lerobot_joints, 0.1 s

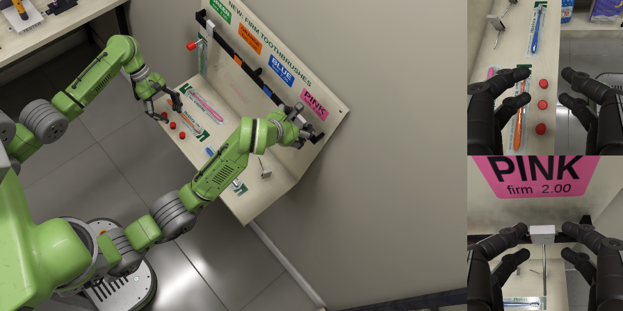R joints 4 24 61 57 41 -114 126, 725 -232 374, 76 -1 -66, -1 -100 0, 40, tips 18 -28 147, 18 28 147, -18 28 147, -18 -28 147. L joints 11 -16 95 24 87 -122 41, 539 106 139, 13 -69 -72, -99 -7 -12, 36, tips 18 26 147, 18 -26 147, -18 -26 147, -18 26 147. Torso joints 745. Base. Camera 176 -468 1389, 32 24 -92, 76 -64 10
{"right_j1.pos": 4.2, "right_j2.pos": 23.9, "right_j3.pos": 61.5, "right_j4.pos": 57.1, "right_j5.pos": 40.6, "right_j6.pos": -114.4, "right_j7.pos": 125.7, "right_grip.pos": 31, "right_thumb_x.pos": 18.4, "right_thumb_y.pos": -27.9, "right_thumb_z.pos": 146.7, "right_index_x.pos": 18.4, "right_index_y.pos": 27.7, "right_index_z.pos": 146.9, "right_middle_x.pos": -18.4, "right_middle_y.pos": 28.3, "right_middle_z.pos": 146.7, "right_ring_x.pos": -18.4, "right_ring_y.pos": -28.2, "right_ring_z.pos": 146.7, "left_j1.pos": 10.8, "left_j2.pos": -16.2, "left_j3.pos": 94.8, "left_j4.pos": 23.6, "left_j5.pos": 87.0, "left_j6.pos": -122.0, "left_j7.pos": 40.7, "left_grip.pos": 29, "left_thumb_x.pos": 18.4, "left_thumb_y.pos": 26.3, "left_thumb_z.pos": 146.8, "left_index_x.pos": 18.4, "left_index_y.pos": -26.0, "left_index_z.pos": 146.6, "left_middle_x.pos": -18.4, "left_middle_y.pos": -26.0, "left_middle_z.pos": 146.6, "left_ring_x.pos": -18.4, "left_ring_y.pos": 26.0, "left_ring_z.pos": 146.6, "t1.pos": 745.2, "forward.pos": 0.0, "left.pos": 0.0, "turn_left.pos": 0.0}

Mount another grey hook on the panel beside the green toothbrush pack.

{"right_j1.pos": 4.2, "right_j2.pos": 23.4, "right_j3.pos": 62.7, "right_j4.pos": 57.4, "right_j5.pos": 41.2, "right_j6.pos": -115.6, "right_j7.pos": 126.4, "right_grip.pos": 32, "right_thumb_x.pos": 18.4, "right_thumb_y.pos": -28.4, "right_thumb_z.pos": 146.7, "right_index_x.pos": 18.4, "right_index_y.pos": 28.3, "right_index_z.pos": 146.7, "right_middle_x.pos": -18.4, "right_middle_y.pos": 28.0, "right_middle_z.pos": 146.8, "right_ring_x.pos": -18.4, "right_ring_y.pos": -28.0, "right_ring_z.pos": 146.8, "left_j1.pos": 10.8, "left_j2.pos": -16.3, "left_j3.pos": 94.8, "left_j4.pos": 23.6, "left_j5.pos": 87.0, "left_j6.pos": -122.0, "left_j7.pos": 40.7, "left_grip.pos": 29, "left_thumb_x.pos": 18.4, "left_thumb_y.pos": 25.7, "left_thumb_z.pos": 147.0, "left_index_x.pos": 18.4, "left_index_y.pos": -26.3, "left_index_z.pos": 146.7, "left_middle_x.pos": -18.4, "left_middle_y.pos": -26.3, "left_middle_z.pos": 146.7, "left_ring_x.pos": -18.4, "left_ring_y.pos": 26.3, "left_ring_z.pos": 146.7, "t1.pos": 745.2, "forward.pos": 0.0, "left.pos": 0.0, "turn_left.pos": 0.0}
